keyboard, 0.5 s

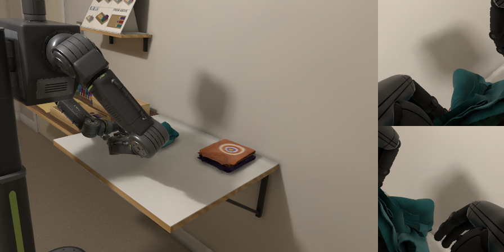R -142 562 1246, 38 72 58, 42 -69 59, 32, tips 13 17 104, 18 62 105, 3 62 105, -11 62 102, -24 63 92. L -221 561 1344, 58 71 39, -56 70 -44, 1, tips 15 -28 104, 19 -43 106, 3 -41 106, -10 -39 103, -23 -40 92. Base. Camera 1385, 2 35 94, 100 -7 0

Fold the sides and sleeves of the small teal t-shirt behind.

R> a5 r24 s20 k6 j6 x1 L> x1
